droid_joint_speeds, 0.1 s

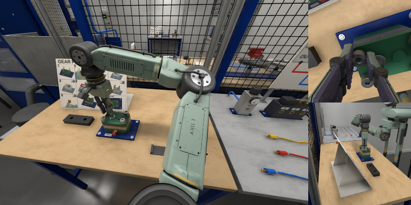R joints 16 114 -73 104 118 -99 108, 553 299 961, 0 0 -100, -25 -97 0, 20. Torso joints 555. Base. Camera 240 16 1296, 76 14 -63, 18 -98 0

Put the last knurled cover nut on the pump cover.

[0.06, 0.21, -0.13, 0.01, 0.14, 0.18, 2.14, 0.86, 0.000, 0.000, 0.000, 0.00]
